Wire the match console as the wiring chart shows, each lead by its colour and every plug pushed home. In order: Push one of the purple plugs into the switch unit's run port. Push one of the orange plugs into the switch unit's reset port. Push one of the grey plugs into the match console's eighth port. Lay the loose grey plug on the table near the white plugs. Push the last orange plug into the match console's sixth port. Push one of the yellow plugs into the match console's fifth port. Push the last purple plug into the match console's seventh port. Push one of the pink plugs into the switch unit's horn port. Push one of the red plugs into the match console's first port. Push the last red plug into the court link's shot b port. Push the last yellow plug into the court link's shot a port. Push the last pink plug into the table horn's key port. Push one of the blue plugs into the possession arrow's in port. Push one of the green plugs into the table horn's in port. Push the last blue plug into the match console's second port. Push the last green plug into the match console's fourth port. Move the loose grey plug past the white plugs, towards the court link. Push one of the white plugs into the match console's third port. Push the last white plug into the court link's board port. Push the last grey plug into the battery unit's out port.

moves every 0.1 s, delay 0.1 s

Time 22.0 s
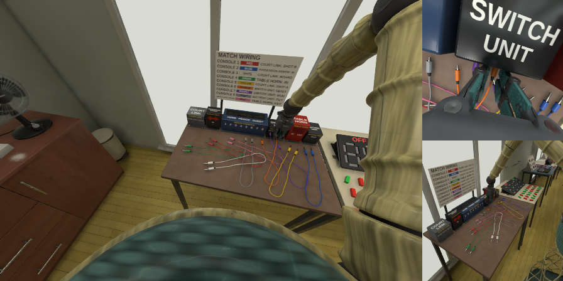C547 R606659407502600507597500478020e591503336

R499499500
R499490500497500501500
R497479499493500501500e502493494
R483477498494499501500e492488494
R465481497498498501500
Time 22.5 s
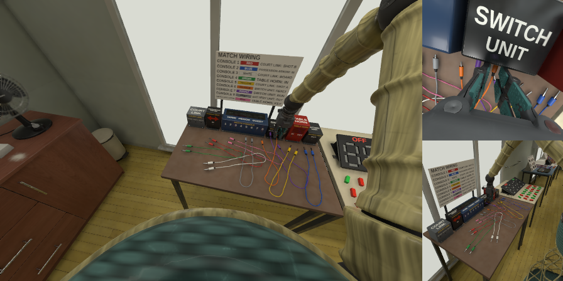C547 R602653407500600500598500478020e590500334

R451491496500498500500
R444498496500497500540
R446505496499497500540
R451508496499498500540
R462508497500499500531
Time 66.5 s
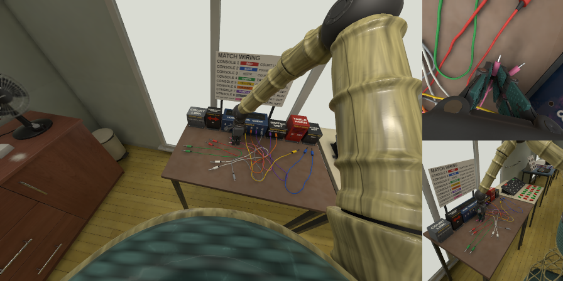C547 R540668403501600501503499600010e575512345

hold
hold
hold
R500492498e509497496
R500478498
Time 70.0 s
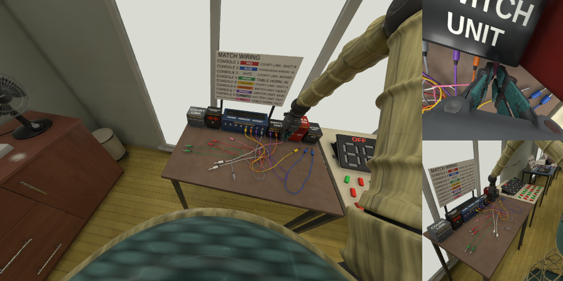C547 R614659402500600499597500478010e597504334

hold
hold
R501499508
R502499513
R502499511
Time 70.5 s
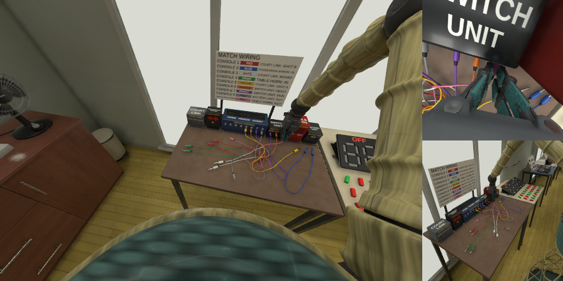C547 R615659404500600499597500478010e597506335

hold
R500500501
R499500498
hold
R499499498
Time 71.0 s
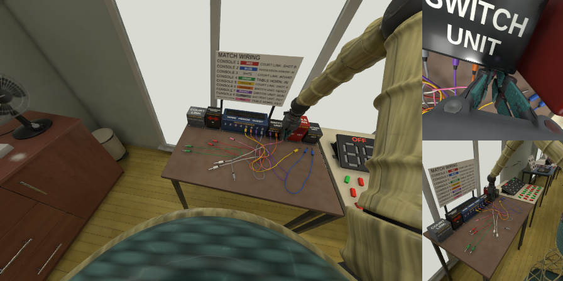C547 R615659405500600500597500478010e597505334

hold
hold
hold
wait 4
R499499498500500500514
R499499498500500500510
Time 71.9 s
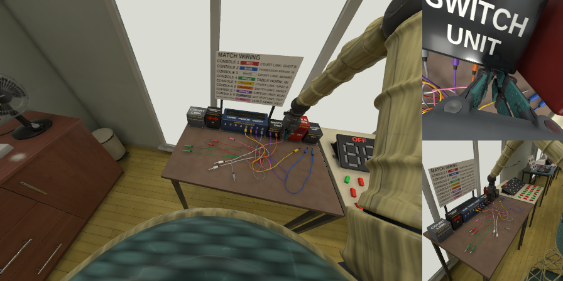C547 R615659405500600500597500478010e597505334

hold
hold
R499496500
R499485500500499500500
R491477499500497500500e497484490
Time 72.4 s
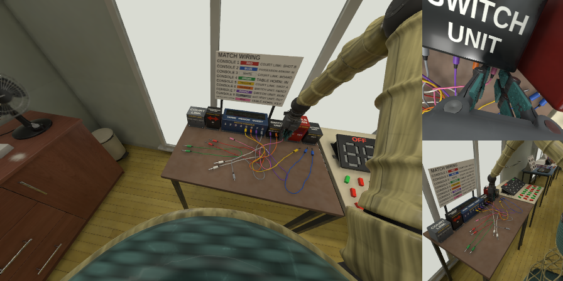C547 R615657404500600500598500478020e597503333

R471480498500491500500e489484493
R453488497500485500500e479486497
R442495496499482499500e473488501
R438497496499480500540e472491502
R437497496500480500540e472493503
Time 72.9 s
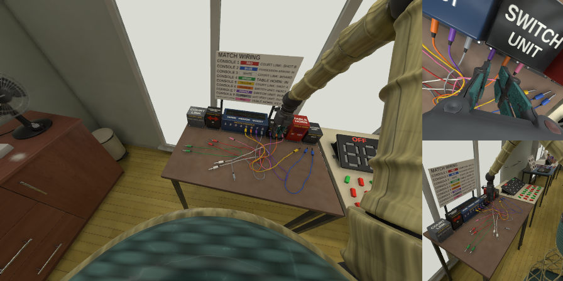C547 R593650403501600500600499502020e586496332

R437499495500480500540e472494503
R437500495500480501526e472496503
R437501496500480501500e472499504
R437502496500480501500
R438502496500480501500
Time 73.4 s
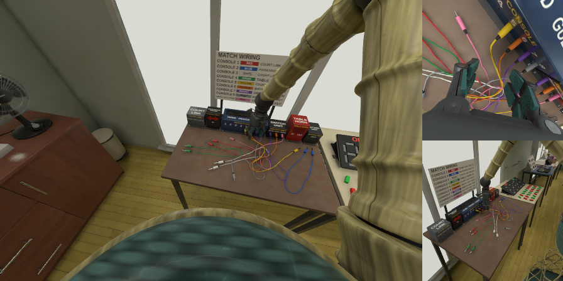C547 R559650401501600500592499539064e569494334

R437503496499480501500
R437504496499480500500
R437505496500480500500
R439505495500480501500
R444504495500481501500
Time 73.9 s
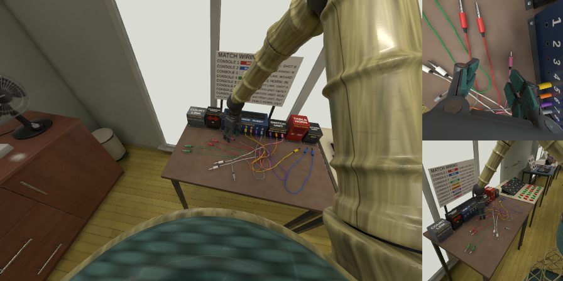C547 R524652398501600500570499571064e552497337

R451504497500484501500
R462503498500488501500
R475502498500493501500
R490501499500497501500
hold
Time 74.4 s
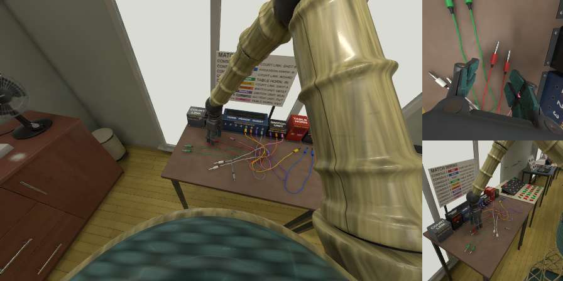C547 R504654397501600500552500585064e543500338

hold
hold
R499505500500499500460
R499511500
R500514501501499500500
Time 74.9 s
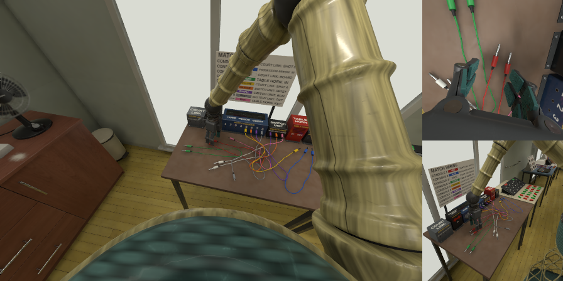C547 R503656397500600499551500586058e543501340

R500515500501498500500
R500514499
R500513500
R500513500
R500514499
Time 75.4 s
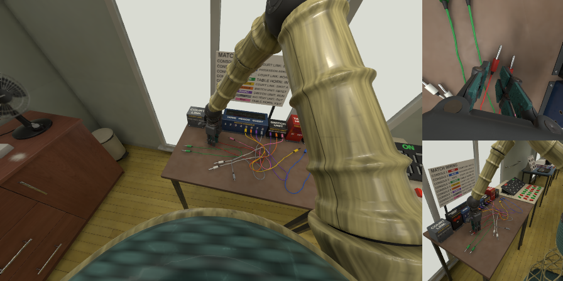C547 R503663397500600500549500587024e541506342

R500512500
R500509500
R500507500
R500505500
R500506500500500500476
